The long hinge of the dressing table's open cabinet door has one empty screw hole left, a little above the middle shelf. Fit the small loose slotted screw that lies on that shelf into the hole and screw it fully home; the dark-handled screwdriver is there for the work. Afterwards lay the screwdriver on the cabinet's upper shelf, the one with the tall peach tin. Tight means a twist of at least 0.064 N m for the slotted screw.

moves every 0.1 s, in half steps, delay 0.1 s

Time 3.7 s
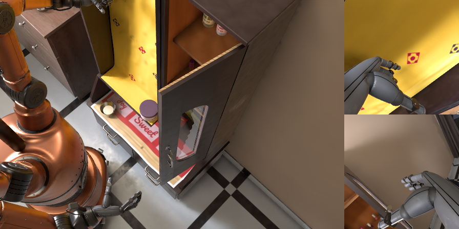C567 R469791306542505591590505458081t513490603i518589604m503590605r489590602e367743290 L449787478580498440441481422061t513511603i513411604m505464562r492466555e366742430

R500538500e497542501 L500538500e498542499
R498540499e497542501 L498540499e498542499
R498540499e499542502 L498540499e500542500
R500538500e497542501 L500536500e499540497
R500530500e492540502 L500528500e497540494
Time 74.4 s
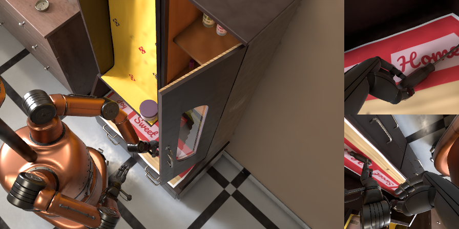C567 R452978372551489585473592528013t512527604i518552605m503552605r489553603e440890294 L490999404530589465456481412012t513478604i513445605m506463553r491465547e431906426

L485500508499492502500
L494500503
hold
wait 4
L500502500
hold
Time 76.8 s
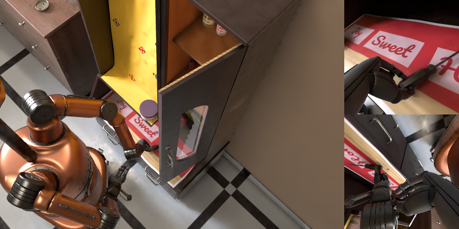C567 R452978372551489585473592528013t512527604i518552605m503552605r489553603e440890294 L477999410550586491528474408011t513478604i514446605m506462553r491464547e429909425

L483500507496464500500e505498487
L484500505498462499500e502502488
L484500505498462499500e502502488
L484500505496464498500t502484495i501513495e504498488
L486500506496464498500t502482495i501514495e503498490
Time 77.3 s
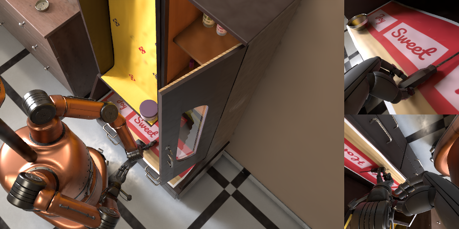C567 R452978372551489585473592528013t512527604i518552605m503552605r489553603e440890294 L473999412551586506558471424011t513478604i514446605m506462553r491464547e430909422

L484502505496462498500t502485496i501512496e502500492
L483500507496462498500t502487496i501510497e504498493
L485500508496464500500t502485496i502512497e502500496
L485500508496464500500t502483495i502513496
L483500507496462498500i502515495
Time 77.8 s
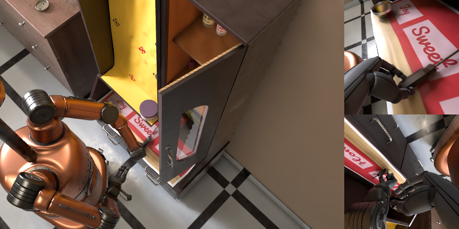C567 R452978372551489585473592528013t512527604i518552605m503552605r489553603e440890294 L469999414548585520579468448011t513478604i514446605m506462553r491464547e431908420

L485500508498462499500
L487502507498464499500e501498494
L488502505496472498500
L491500504498480499500
L494500503497488501500
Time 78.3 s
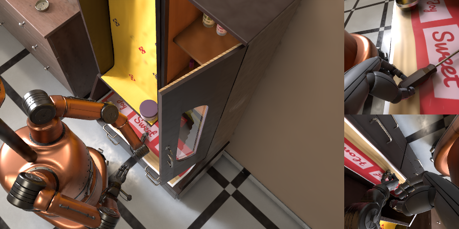C567 R452978372551489585473592528013t512527604i518552605m503552605r489553603e440890294 L465999416541585532591465476011t514478604i513447605m506462553r491464547e431909420

hold
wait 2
Lt501491498i501507498
Lt500499500i500501500
Lt500502500i500498500
Lt500504500i500496500
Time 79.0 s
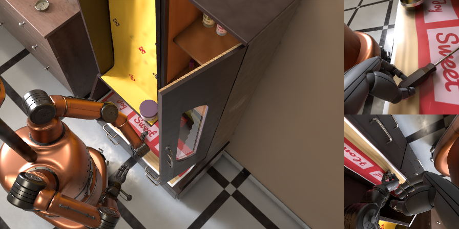C567 R452978372551489585473592528013t512527604i518552605m503552605r489553603e440890294 L465999417540586533592466479012t514479605i513446605m506462553r491464547e430909421

Lt500509500i500488500m500501502r500501502
Lt500509500i500489500m500500505r500502505
Lt499505500i499492500m500500506r500502507
Lt499501500m500500505
Lm500500505r500500504
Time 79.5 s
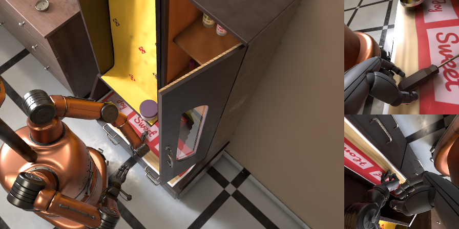C567 R452978372551489585473592528013t512527604i518552605m503552605r489553603e440890294 L465999417540586533592466479026t513488605i513436605m506463557r491466551e430909421

Lm500501504
Lt500499500
Lr500500501
Li500498500
hold
L498492499
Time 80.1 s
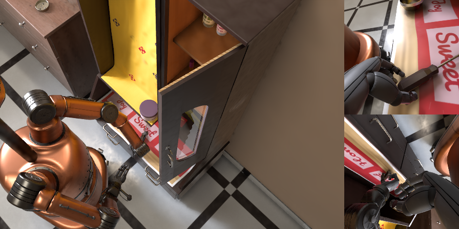C567 R452978372551489585473592528013t512527604i518552605m503552605r489553603e440890294 L465999417540586533592466479025t513487605i513435605m506464562r491466555e430909421

L498478499
L499468502501506503500
L501466503499518506500i500501500
L501468503497526510500
L501468503496530512500
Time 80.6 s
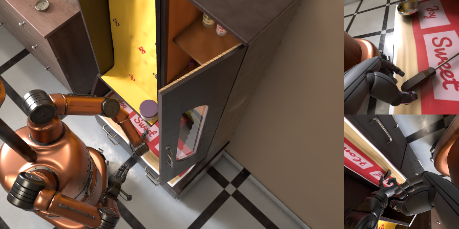C567 R452978372551489585473592528013t512527604i518552605m503552605r489553603e440890294 L464999417540587529590468471026t513487605i513434605m506464562r491466555e432904426

L499474502497524510500
hold
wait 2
Lt500501500i500499501
Lt500506501i501493501m499499510r500501504
Lt500514501i502486501m498488530r500499521
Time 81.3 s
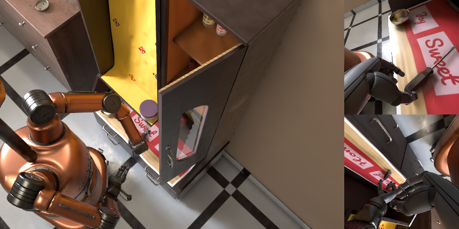C567 R452978372551489585473592528013t512527604i518552605m503552605r489553603e440890294 L464999417539590522587472460026t513487605i513434605m506464562r491466555e434900430

Lt500520499i504480499m498469540r498478543
Lt500518497i504485498m499451532r498454543
Li503490498m500462516r498445526
Lm500476503r500461506
Lm500488499r501484498
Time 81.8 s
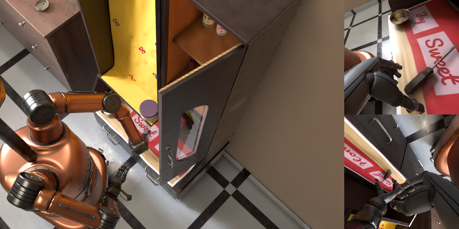C567 R452978372551489585473592528013t512527604i518552605m503552605r489553603e440890294 L464999417539590522587472460081t513509603i517412605m504419606r489421604e434900430

Lt500501500r500494498
hold
hold
Lr500499500
L500500500502504501500t500490501i500505501m500507500r500507500
L502500501504516502500t500483501i500512501m500513500r500513500
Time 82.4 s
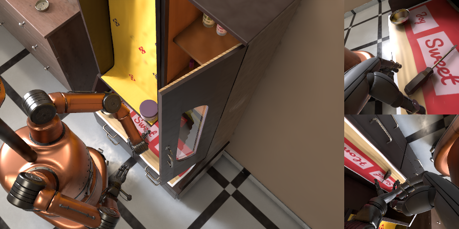C567 R452978372551489585473592528013t512527604i518552605m503552605r489553603e440890294 L464999417539590522587472460081t513511603i518411604m503411605r489410602e434900430

L502500501505530503500t500484501i500513501m500513500r500513500
L501500503507536504500t500487500i500512500m500512500r500513500
L499500502509538505500t500488500i500511500m500512500r500513500
L499502502509538505500t500494500i500511500m500512500r500511500
L501502503509536505500t500495500i500504500m500505500r500505500
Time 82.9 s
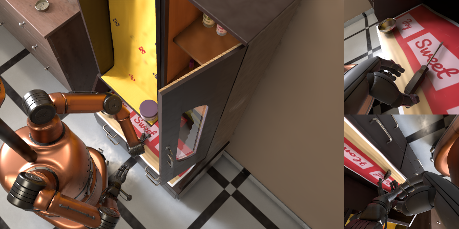C567 R452978372551489585473592528013t512527604i518552605m503552605r489553603e440890294 L465999417541590517575477438051t513491604i517428606m504428605r489429602e436898428

L501500503507536504500i500504500m500504500r500503500
L501500503507538504500t500491499i500504499
L501500503509538505500t500499500i500503500
L501500503509536505500t500491499i500506499m500503500
L501502503507536504500t500503500i500499500m500501500
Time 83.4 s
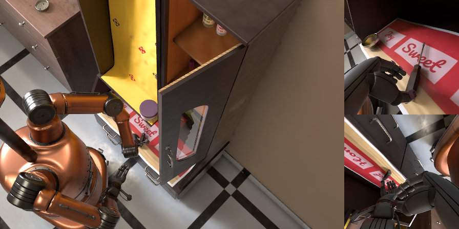C567 R452978372551489585473592528013t512527604i518552605m503552605r489553603e440890294 L465999418542591508546487412034t513483604i517437605m504436605r489435602e438896426

L501502503506538506500i500499500
L501500503509538505500m500499500
L501500503509536505500
L501502503507536504500
L501502503507536504500e502496501
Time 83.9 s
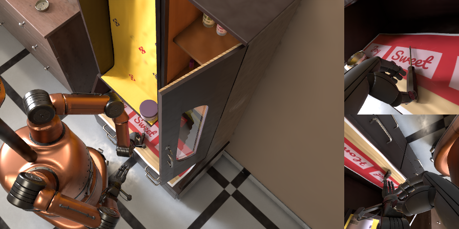C567 R452978372551489585473592528013t512527604i518552605m503552605r489553603e440890294 L465999418539592500514494401036t513485604i517436605m504436605r489435602e439894424

L501500503509538505500
L501500503509538505500
L502500501507536504500
L502502501507536504500
L501502503507538504500
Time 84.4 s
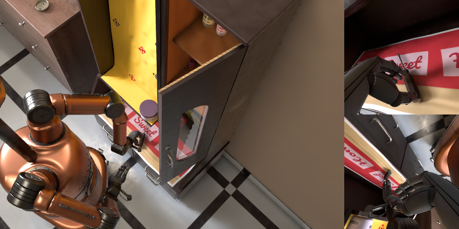C567 R452978372551489585473592528013t512527604i518552605m503552605r489553603e440890294 L465999419535594494483501401037t513485604i517436605m504436605r489435602e440893423

L501500503509538505500
L502500501509536505500
L504500502507536504500
L501500503507536504500
L501500503509538505500
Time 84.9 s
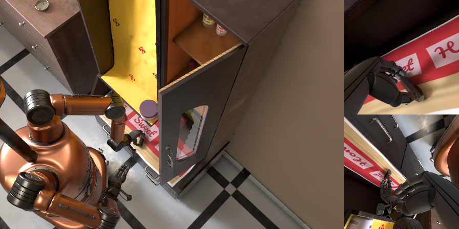C567 R452978372551489585473592528013t512527604i518552605m503552605r489553603e440890294 L465999419528595490450506413037t513485604i517436605m504436605r489435602e442891422

L502502501509538505500
L502502501507536504500
L502502501507536504500
L502500501507538504500
L502500501509538505500
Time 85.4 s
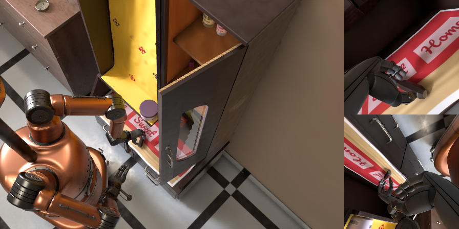C567 R452978372551489585473592528013t512527604i518552605m503552605r489553603e440890294 L465999420520597489421509439037t513485604i517436605m504436605r489435602e443890420

L501500503509536505500
L501502503507536504500
L502502501506538506500
L502502501508538506500
L502500501509536505500
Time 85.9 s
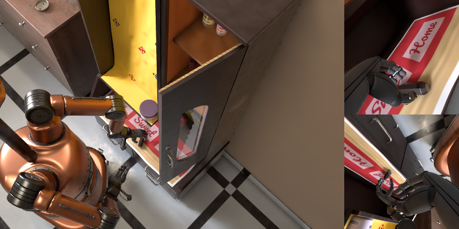C567 R452978372551489585473592528013t512527604i518552605m503552605r489553603e440890294 L465999420512599489406508467037t513485604i517436605m504436605r489435602e443889419

L502500501507536504500
L502500501507538504500
L502500501507538504500
L500502500507536504500
L500502500507528504500
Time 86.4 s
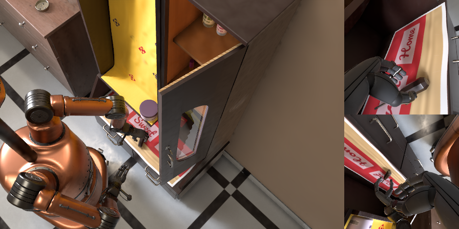C567 R452978372551489585473592528013t512527604i518552605m503552605r489553603e440890294 L465999421505600493400506502037t513485604i517436605m504436605r489435602e444888419

L500500500505520503500
L500500500502512501500
hold
L500500500
hold
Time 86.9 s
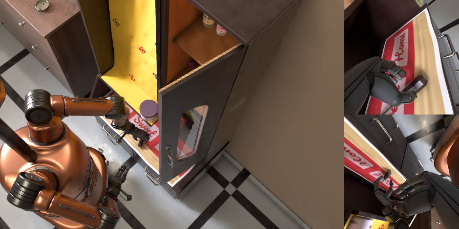C567 R452978372551489585473592528013t512527604i518552605m503552605r489553603e440890294 L466999421503600496402503519037t513485604i517436605m504436605r489435602e444888418

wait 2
L501518503503504499500
L502536505504508500500
L501534503503508499500
L500524500
L498516499
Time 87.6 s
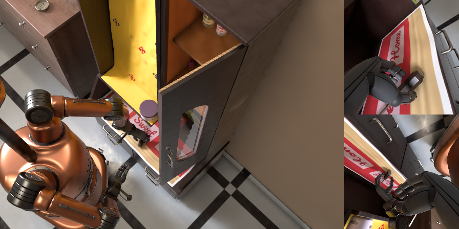C567 R452978372551489585473592528013t512527604i518552605m503552605r489553603e440890294 L466999421503600498403504524037t513485604i517436605m504436605r489435602e440895418

L500510500
L500504500
hold
Lt500500501
hold
Lt500496500i500506500m500506500
Lt501484500i501508501m499508501
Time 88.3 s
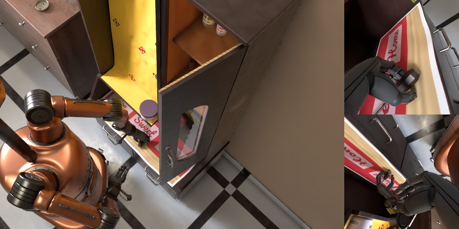C567 R452978372551489585473592528013t512527604i518552605m503552605r489553603e440890294 L466999421503600498403504524036t513485605i517436605m504436605r489435602e440896419

Lt503477498i501513498m500513497
Lt503477497i500514497m500514496
Lt504474493i499516495m501515493
Lt504467488i499515494m501515493
Lt503467488i499515495m501515493
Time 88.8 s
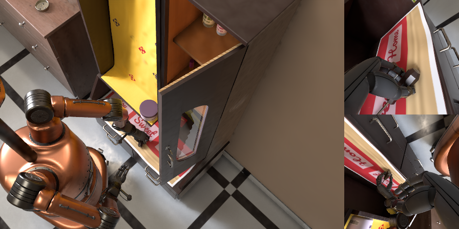C567 R452978372551489585473592528013t512527604i518552605m503552605r489553603e440890294 L466999421503600498403504524020t514477606i518445605m503445605r489435602e440896419

Lt501466487m500514492
Lt499475489i499513495m500513492
Lt500486493i499515493m500506496
hold
hold
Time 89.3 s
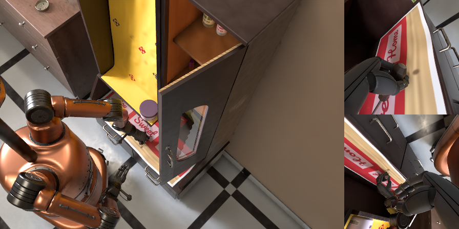C567 R452978372551489585473592528013t512527604i518552605m503552605r489553603e440890294 L466999421503600498403504524000t513458601i518451603m503457598r489435602e440896419

hold
L500492500
L500484500
L500476500
L500474500
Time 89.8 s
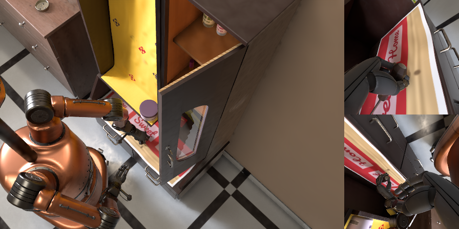C567 R452978372551489585473592528013t512527604i518552605m503552605r489553603e440890294 L466999421503600498403504523000t513459602i519453603m503457598r489435602e440895419

L500482500
hold
L500498500
hold
Lt502483491m499495505r500506500
Lt502480488m499493505r499508502
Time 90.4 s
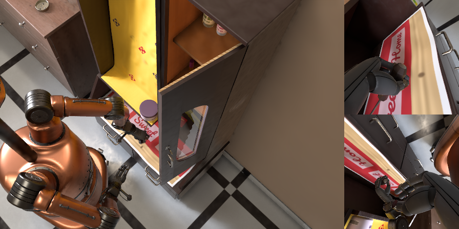C567 R452978372551489585473592528013t512527604i518552605m503552605r489553603e440890294 L466999421503600498403504524000t513459602i519453603m503457598r489435602e442891419

Lt502477487i498514493m498491506r499508502
Lt503477486m498491505r500509501
Lt505478486m499495503r500511499
Lm501502499
Li497512494m501506497r501512497
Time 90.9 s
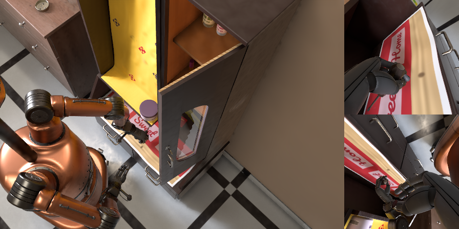C567 R452978372551489585473592528013t512527604i518552605m503552605r489553603e440890294 L466999421503600498403504524000t511453599i520456601m501446606r488445604e442891419

hold
hold
Lt509480487m501504498
hold
Lt510479486r501504499
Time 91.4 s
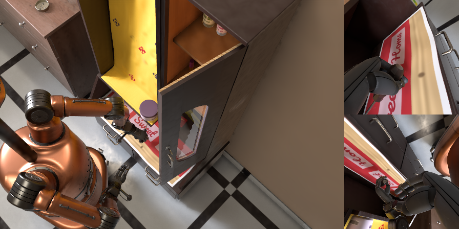C567 R452978372551489585473592528013t512527604i518552605m503552605r489553603e440890294 L466999421503600498403504524000t508453599i515456600m501449604r489452602e442891419

Li502513494r501505499
L500498500502502501500
L499494502509512500500
L499490502516526500500
L499488502521532500500
L498490504521532502500
L498490504521532502500
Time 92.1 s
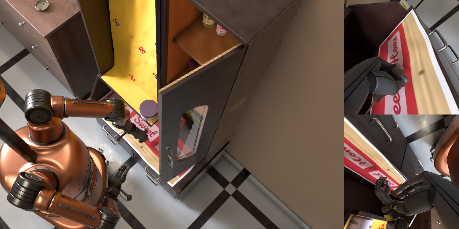C567 R452978372551489585473592528013t512527604i518552605m503552605r489553603e440890294 L466999422504600507408500539000t509453599i516456600m502449604r489452603e444889415

L499490502521532502500e506492463
L498490504520532504500e506494460
L500492504520532504500e504494468
L500494504520532504500e503496470
L498492504520532504500
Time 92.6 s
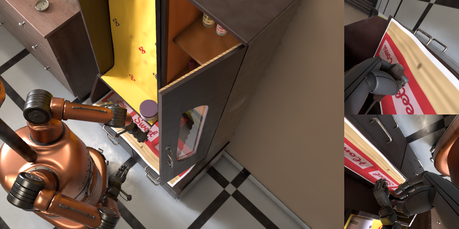C567 R452978372551489585473592528013t512527604i518552605m503552605r489553603e440890294 L465999424506596527426487565000t509453599i516456600m502449604r489452603e445887404

L498492504521532502500
L500494504523530503500e504486484
L500494504523530503500
L500494504525528504500e503490481
L498494504526528503500e501494478
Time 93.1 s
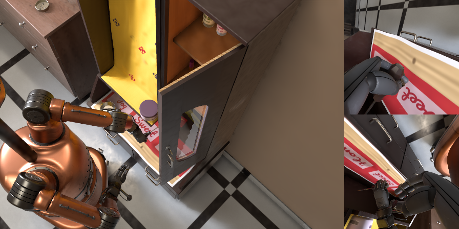C567 R452978372551489585473592528013t512527604i518552605m503552605r489553603e440890294 L465999426513589543448469580000t509453599i516456600m502449604r489452603e446885398

L500494504526528503500
L500494504528526504500e497496467
L500492504529526502500e496498466
L499492506529526502500e494500465
L497492505529524502500e495500468
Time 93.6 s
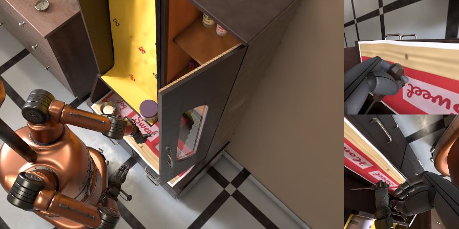C567 R452978372551489585473592528013t512527604i518552605m503552605r489553603e440890294 L466999428524577560470448580000t509453599i516456600m502449604r489452603e445884390

L500492504530524500500e494500469
L502492505530524500500e489506465
L502492508530522498500e483512459
L501492510533520497500e480518457
L501492510532520495500e475524455
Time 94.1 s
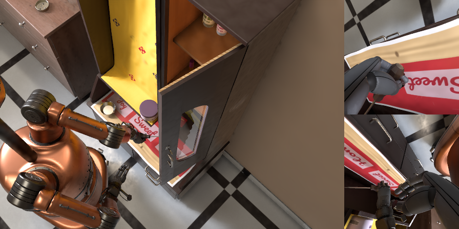C567 R452978372551489585473592528013t512527604i518552605m503552605r489553603e440890294 L466999430537560570485429569000t509453599i516456600m502449604r489452603e443885382

L501492510532520492500e468530453
L503490511533520490500e472528464
L504490509532518488500e486518488
L502492508533516486500e498512508
L501492510533516486500e504512522
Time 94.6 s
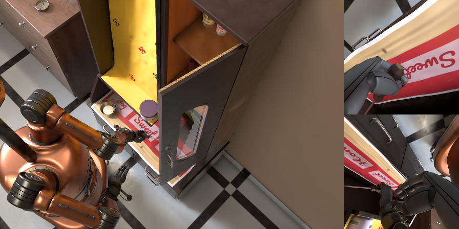C567 R452978372551489585473592528013t512527604i518552605m503552605r489553603e440890294 L468998433555535576489413547000t509453599i516456600m502449604r489453603e437891374

L499490511532516483500e504516530
L499490511533514481500e505520541
L499490511531512480500e506524553
L501490510529512479500e503526563
L500492509526510482500e500528564
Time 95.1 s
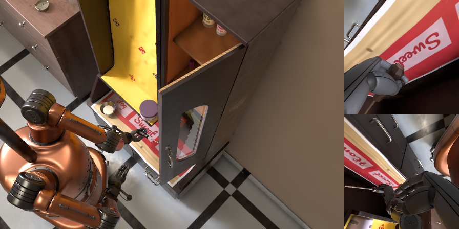C567 R452978372551489585473592528013t512527604i518552605m503552605r489553603e440890294 L469995435568503574479405522000t509453599i516456600m502449604r489453603e438896383

L498494508520508484500e497526557
L499496506516506488500e495520547
L500496504511504492500e494514536
L502496501505502496500
L500498500
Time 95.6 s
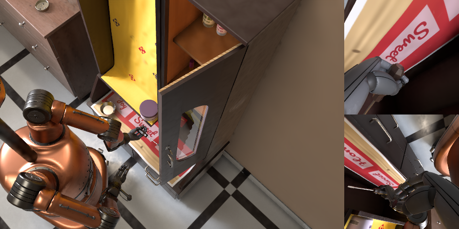C567 R452978372551489585473592528013t512527604i518552605m503552605r489553603e440890294 L469993437571481568468406508000t509453599i516456600m502449604r489453603e437902397

hold
hold
Lt497513504i500501500r500501500
Lt496524505i500501500r500501500
Lt495530506i500499500r500501500
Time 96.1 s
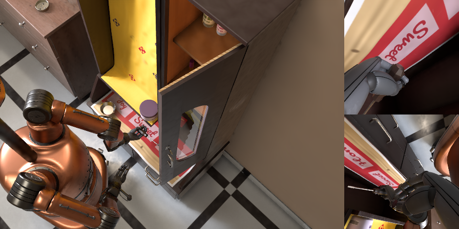C567 R452978372551489585473592528013t512527604i518552605m503552605r489553603e440890294 L469993437571481567467406507000t507460601i516457600m502451603r489453603e437902397

Lt496533503i500499500
L500500500t496527499r500499500
Lt497514499
Lt499504499
Lt500498500
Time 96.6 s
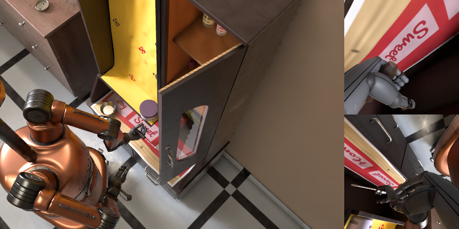C567 R452978372551489585473592528013t512527604i518552605m503552605r489553603e440890294 L469993437571481567467406507027t501494604i516456600m502452602r489452603e437902397

Lt500497500
Lt500498500
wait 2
Li500513492m502513491r502512494
hold
Li499513491m501513491
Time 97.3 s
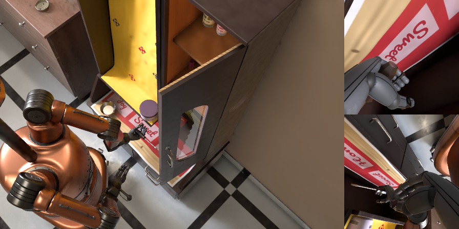C567 R452978372551489585473592528013t512527604i518552605m503552605r489553603e440890294 L469993437571481567467406507015t502491604i517466595m504462596r491461599e437902397

Li499508492m500511489r500504497
Li499505494m500510489
Li500503494m500509488
Li500502495m501507489
Li500501495m501504491
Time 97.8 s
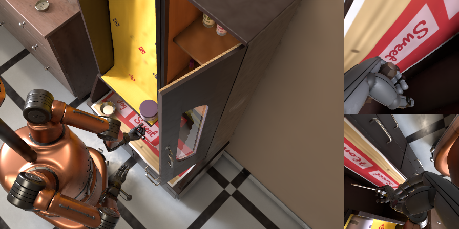C567 R452978372551489585473592528013t512527604i518552605m503552605r489553603e440890294 L469993437571481567467406507004t502491604i516474586m504475582r491465596e437902397

Li500501495m500502493
Li500501495m500500494
Li500501495m500499495
Li500500495m500499495
Lm500497497r501503495
